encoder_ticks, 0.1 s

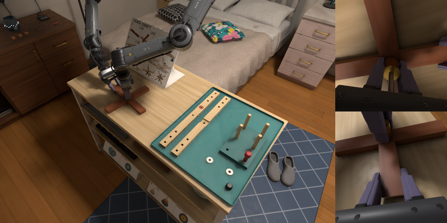R joints 43 37 -94 73 -20 16 -148, 428 -92 21, 9 74 -67, 99 -13 0, 39. L joints 44 6 -70 58 -70 -44 -84, 443 19 39, 0 0 -100, -49 -87 0, 29. Torso joints 589. Base. Camera 948 739 825, -52 -44 -74, -64 76 0
2535,2469,983,2874,1822,2234,368,39,2545,2118,1253,2709,1246,1544,1090,29,589,0,0,2048

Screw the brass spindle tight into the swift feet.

2534,2469,983,2874,1823,2234,369,30,2545,2117,1254,2709,1245,1543,1092,44,589,0,0,2048
